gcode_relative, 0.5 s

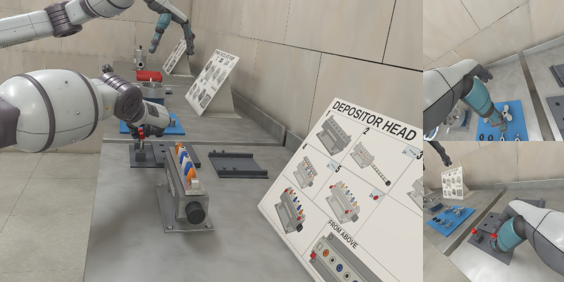R 621 -369 85, 6 70 -71, 100 -8 0, 1, tips 21 43 152, 24 75 154, 9 54 87. L 820 -127 298, 0 0 -100, -100 0 0, 119, tips 21 13 152, 30 -130 154, 6 -130 154. Camera 207 -1337 399, 53 80 -29, 84 -53 9

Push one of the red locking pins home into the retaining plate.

T1 G91 G1 X-11.5 Y-19.8 Z58.3 A-11.2 B-6.1 C8.5 S0.0
T1 M100 (middle) 0.1 0.4 -5.4
